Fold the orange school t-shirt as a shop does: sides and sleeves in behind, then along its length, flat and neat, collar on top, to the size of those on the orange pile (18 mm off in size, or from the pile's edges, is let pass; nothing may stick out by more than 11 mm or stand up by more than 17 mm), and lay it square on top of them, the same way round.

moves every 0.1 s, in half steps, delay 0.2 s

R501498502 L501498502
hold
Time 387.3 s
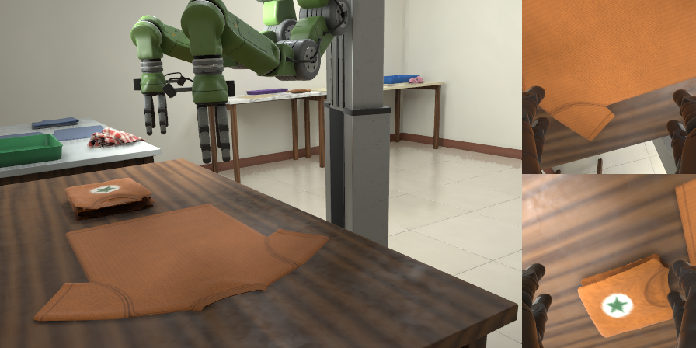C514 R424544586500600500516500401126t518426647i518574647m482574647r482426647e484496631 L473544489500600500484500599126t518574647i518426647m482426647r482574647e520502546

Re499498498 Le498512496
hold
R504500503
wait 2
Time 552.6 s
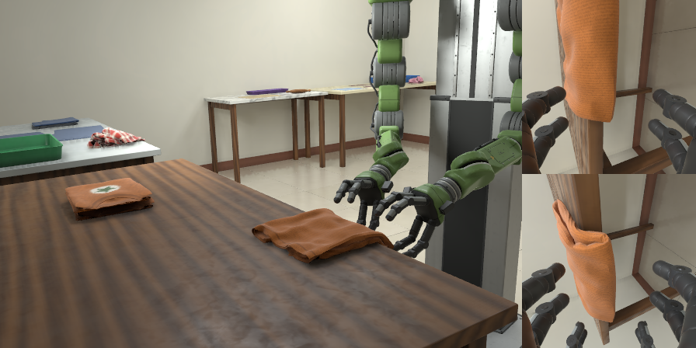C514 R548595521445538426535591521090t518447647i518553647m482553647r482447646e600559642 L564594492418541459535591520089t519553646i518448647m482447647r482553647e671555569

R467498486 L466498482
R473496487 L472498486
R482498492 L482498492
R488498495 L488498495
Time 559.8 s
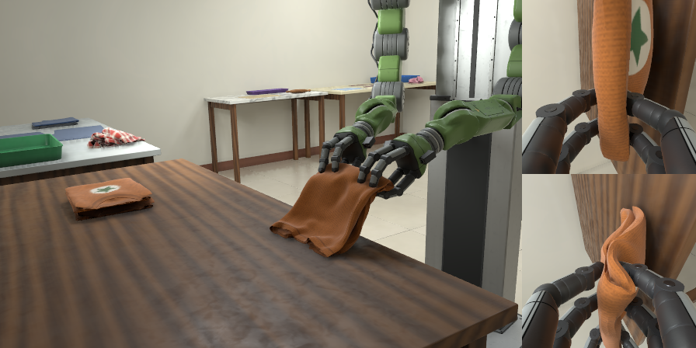C514 R536565515445538426535591521005t518490648i518511648m482510648r482489648e598535633 L552565485418541459535591520005t519512648i518491648m482490647r482510648e662532561

R500494500 L501494502502500499500
R500492500501500497500 L500492500503500496500
R498488501503500496500 L499488498
R496488500503500496500 L497486499503498496500
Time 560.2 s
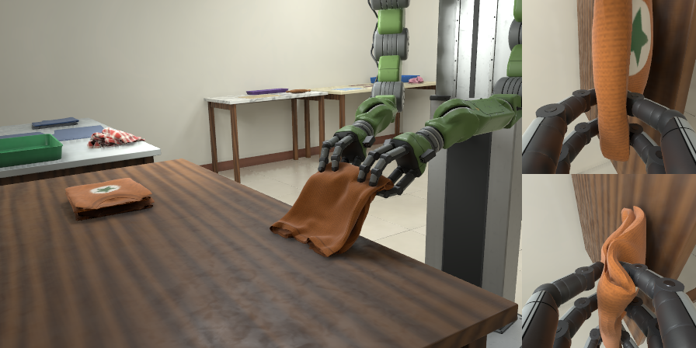C514 R535564515445538426536591521005t518490648i518511648m482510648r482489648e598535633 L552564485418542460536591521005t519512648i518491648m482490647r482511648e662532561

R496484500503500494500 L496484500503498494500
R497482499503500494500 L496484500503500494500
R495480498505500493500 L496480497505500493500
R495478498505498493500 L496478497504500491500
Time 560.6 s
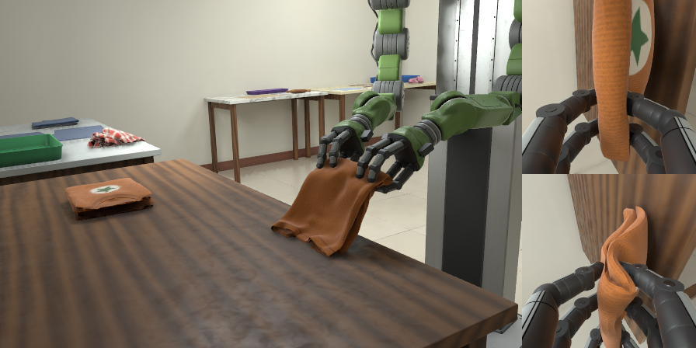C514 R535561514447542427540589523005t518490648i518511648m482510648r482489648e597534632 L551562485420546460539589523005t519512648i518491648m482490647r482511648e660530560

R495476498504498491500 L495476498504500491500
R495476498506500490500 L495476498506498490500
R494472497508500489500 L495474498508498489500
R494472497508500489500 L494472497508500489500
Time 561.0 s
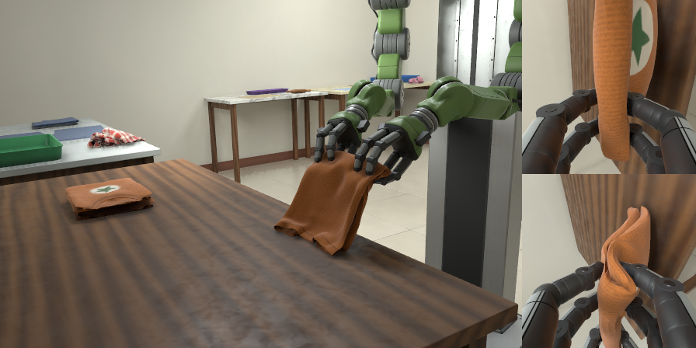C514 R533557514450548428545585526005t518490647i518511648m482510648r482489647e596533630 L550557484424552462545585526005t519512648i518491648m482490647r482511648e658529558

R494470497507500487500 L494470497507500487500
R496468497507500487500 L496468497509500486500
R497468499509500486500 L495466498509502486500
R496466500510502485500 L495466498508502485500
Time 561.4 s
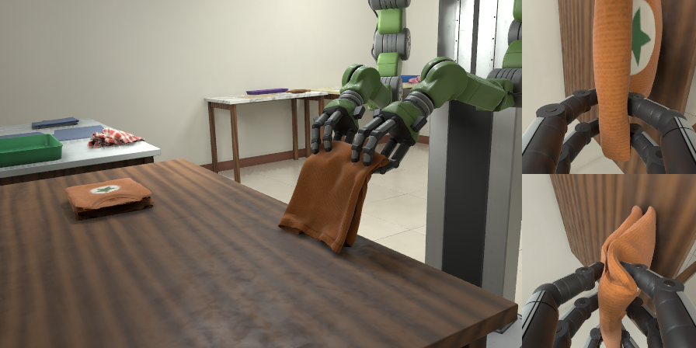C514 R532552513455556431552579531005t518490647i518511648m482510648r482489647e593531625 L548552483429561464552579531004t519512648i518491648m482491647r482511648e653526554

R497464499509502484500 L495466498509502484500
R500466500509504484500 L497466499511504483500
R503466501509504484500 L499466498511504483500
R505466504511504483500 L500466500509504484500
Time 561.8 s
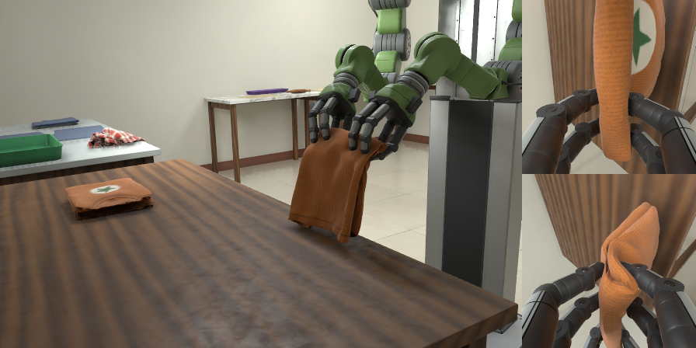C514 R531545512461566435561571535005t518490647i518512648m482510648r482490647e590528619 L547545483436571470561571535004t519512648i518491648m482491647r482511648e647521549

R507466505510506481500 L501466502508506482500
R511468508510508481500 L502466504510508481500
R514470509510510481500 L505468504510510481500
R517472511508512482500 L506472506510512481500
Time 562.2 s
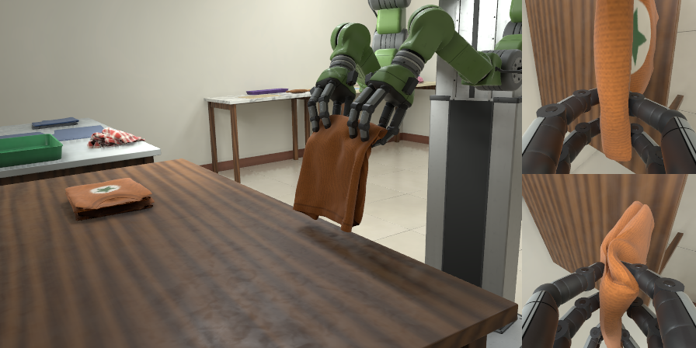C514 R532539513467574441570561537005t518491647i518512648m482510648r482490647e586523613 L548539483443579476570561537004t519512648i518491647m482491647r482511648e640514544

R521474514509512484500 L508474507508512482500
R526478515509514484500 L511476508507514483500
R530482518507516483500 L513482511507516483500
R534486521505516484500 L514486513505518484500
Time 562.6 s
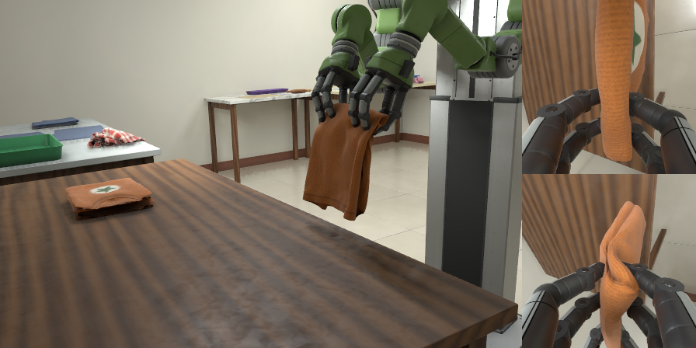C514 R537532515474582450582547534005t518491647i518512648m482510648r482490647e584518608 L549533484455588488582547534004t519512648i518492647m482491647r482511648e634506538

R536490521504518486500 L515488515504518486500
R539492522505520488500 L517492518504518486500
R540494524504520486500 L518494520504520486500
R540496524502520487500 L518496520503522489500
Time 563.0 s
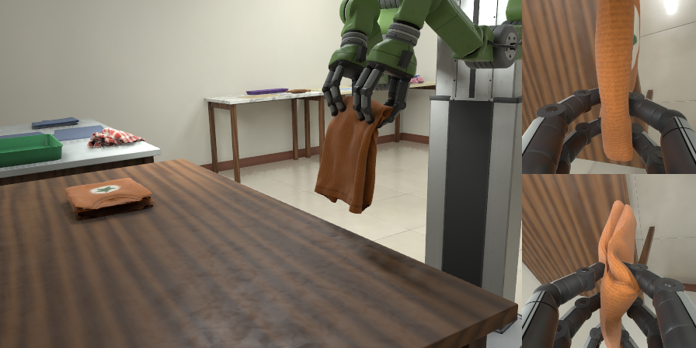C514 R544530520477587456590536523005t518491647i518512648m482510648r482490647e586516608 L552531487464593496590536524004t519512648i518492647m482491647r482511648e631500536

R542498523503520489500 L518498520502520490500
R542500523502520490500 L518500520502520490500
R542500523502520490500 L516500521502520490500
R539502522502518490500 L516498521502518490500
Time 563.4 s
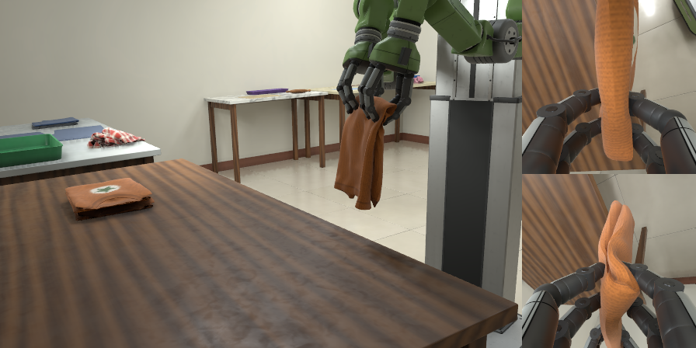C514 R553530525478589461595528509005t518491647i518512648m482510648r482490647e589516610 L556530491471596503595528510004t519512648i518492647m482491647r482511648e630497535

R535500520500516491500 L516500521500518491500
R534500518501516493500 L515500519500518491500
R534500518501516493500 L515500519500516491500
R532500517500516491500 L514498518501514493500
